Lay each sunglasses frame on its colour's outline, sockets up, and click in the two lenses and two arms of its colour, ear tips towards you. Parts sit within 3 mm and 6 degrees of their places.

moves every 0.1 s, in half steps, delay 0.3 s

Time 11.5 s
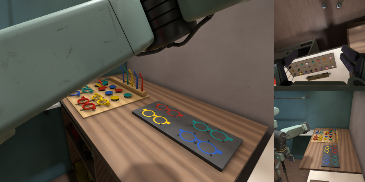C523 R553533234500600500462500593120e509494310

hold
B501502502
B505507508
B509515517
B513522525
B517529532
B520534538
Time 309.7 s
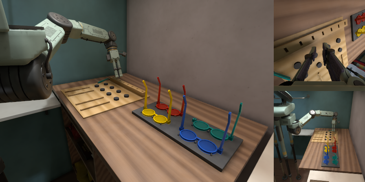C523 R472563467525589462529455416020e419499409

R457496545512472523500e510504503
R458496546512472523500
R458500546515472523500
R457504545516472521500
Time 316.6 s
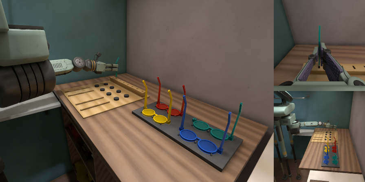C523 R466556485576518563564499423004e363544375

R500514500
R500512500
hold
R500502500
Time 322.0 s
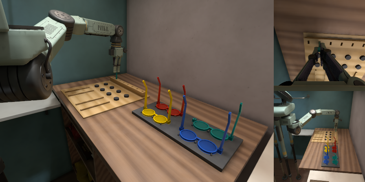C523 R467560486496600499567502426004e422497409

R502468501
R503452500
R505444497500502500500
R511444491500508500500
R524456475500520500500
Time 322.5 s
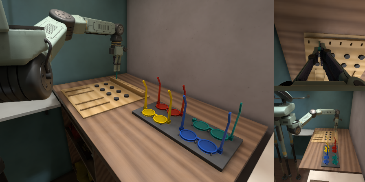C523 R467555486497600499567502425004e424495408

R537470463499532502500
R542482457497538500500e490494497
R542490457498538499500e486502501
R541496458498536499500e486510501
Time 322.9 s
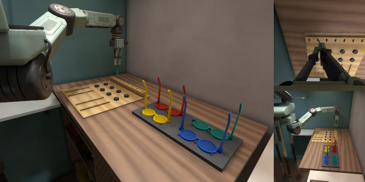C523 R470546483497600499561502421004e425491407

R543498455498538499500e492510504
R543500455498538499500
R543500455498538499500
R542500457497536500500
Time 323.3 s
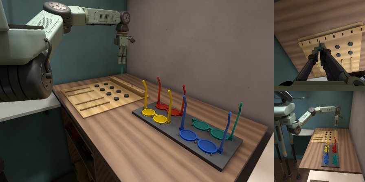C523 R480543473496600500534501406004e422491406

R542500457497538500500
R542500457498538499500
R543498455497538497500
R542498457498538499500
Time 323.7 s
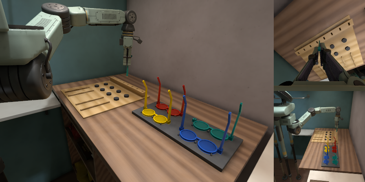C523 R488543464497600500510500400004e422490406

R543500455498538499500
R543500455498538499500
R542500457498538499500
R542500457498538499500
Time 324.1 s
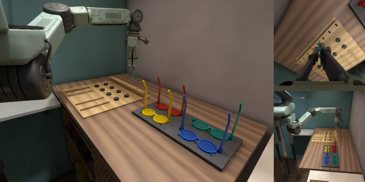C523 R498543454497600500478499402004e424490406

R543500455497538500500
R542500457497536500500
R542500457498536499500
R543500455498538499500
